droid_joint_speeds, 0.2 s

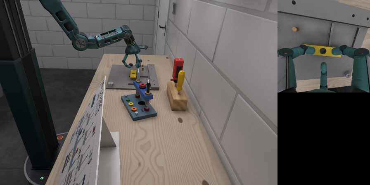R joints -16 21 85 21 -76 127, 540 144 67, 14 -16 -98, -42 -90 9, 49, tips 0 -34 141, 28 16 138, -28 16 138. Torso joints 791. Base. Camera 499 -1008 547, 6 86 -51, 100 -4 4

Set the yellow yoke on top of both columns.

[-0.17, -0.02, 0.03, -0.81, 0.20, 1.10, 0.67, 0.000, 0.000, 0.000, 0.000, 0.000, 0.000, -0.006, 0.000, -0.001, 0.000, 0.000, 0.000, 0.00]
